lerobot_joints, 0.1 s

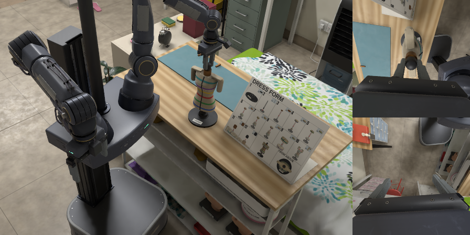R joints 19 -6 2 93 -19 87 -18, 323 -399 433, 0 0 -100, 0 100 0, 110. L joints 52 -9 21 115 -15 65 143, 281 394 323, 0 0 -100, -21 -98 0, 29. Torso joints 582. Base. Camera 926 -892 1320, -39 62 -68, 83 55 3
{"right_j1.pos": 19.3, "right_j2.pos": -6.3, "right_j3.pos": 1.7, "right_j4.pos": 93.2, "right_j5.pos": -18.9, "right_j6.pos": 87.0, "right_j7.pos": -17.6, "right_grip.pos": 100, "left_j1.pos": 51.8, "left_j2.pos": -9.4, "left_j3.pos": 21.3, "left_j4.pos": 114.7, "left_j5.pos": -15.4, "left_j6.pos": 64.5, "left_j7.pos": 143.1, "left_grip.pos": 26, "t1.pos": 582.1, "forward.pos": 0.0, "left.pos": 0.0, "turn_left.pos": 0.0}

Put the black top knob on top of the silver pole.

{"right_j1.pos": 19.3, "right_j2.pos": -6.3, "right_j3.pos": 1.7, "right_j4.pos": 93.2, "right_j5.pos": -18.9, "right_j6.pos": 87.0, "right_j7.pos": -17.6, "right_grip.pos": 100, "left_j1.pos": 48.2, "left_j2.pos": -9.2, "left_j3.pos": 18.2, "left_j4.pos": 114.7, "left_j5.pos": -16.1, "left_j6.pos": 64.7, "left_j7.pos": 116.4, "left_grip.pos": 0, "t1.pos": 582.1, "forward.pos": -0.1, "left.pos": 0.0, "turn_left.pos": 0.0}
